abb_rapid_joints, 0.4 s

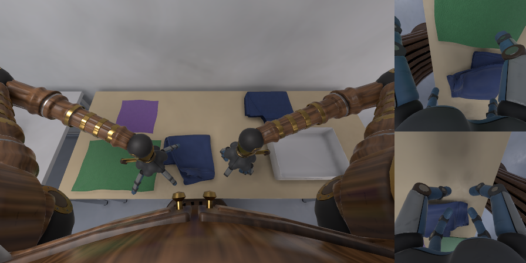R joints 51 85 -137 145 47 -70 -33, 315 -190 937, -1 0 -100, -74 67 1, 65, tips 0 -42 179, 42 0 179, 0 42 179, -43 0 179. L joints 45 87 -139 146 45 -68 -20, 310 182 934, 0 0 -100, 66 75 0, 195, tips 0 111 179, 144 0 158, 0 -109 179, -145 0 158. Torso joints 480. Base. Camera 100 -2 1705, 47 -1 -88, -3 -100 0
T_ROB_R: MoveAbsJ [50.5,84.6,-136.7,145.4,46.9,-70.3,-33.2], vmax, fine, tool0;
T_ROB_R: g_MoveTo 65.3;
T_ROB_R: Set_thumb [0.0,-42.5,179.0];
T_ROB_R: Set_index [42.2,0.2,178.9];
T_ROB_R: Set_middle [0.0,42.4,179.0];
T_ROB_R: Set_ring [-42.7,0.1,178.7];
T_ROB_L: MoveAbsJ [45.1,86.9,-139.2,145.6,44.8,-67.8,-20.1], vmax, fine, tool0;
T_ROB_L: g_MoveTo 195.4;
T_ROB_L: Set_thumb [0.0,111.0,178.9];
T_ROB_L: Set_index [144.3,-0.1,158.5];
T_ROB_L: Set_middle [0.3,-108.9,178.7];
T_ROB_L: Set_ring [-145.2,-0.3,158.2];
Set_torso [480.0];
Set_base [0.0,0.0,0.0];

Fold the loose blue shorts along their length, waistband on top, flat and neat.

T_ROB_R: g_MoveTo 111.8;
T_ROB_R: Set_thumb [0.0,-69.5,184.0];
T_ROB_R: Set_index [90.4,0.2,184.0];
T_ROB_R: Set_middle [0.0,73.6,184.0];
T_ROB_R: Set_ring [-90.7,0.1,183.7];
T_ROB_L: Set_thumb [0.0,110.2,178.2];
T_ROB_L: Set_index [145.6,-0.2,157.1];
T_ROB_L: Set_middle [0.3,-108.7,178.6];
T_ROB_L: Set_ring [-146.4,-0.3,157.0];
Set_base [0.1,0.0,0.0];
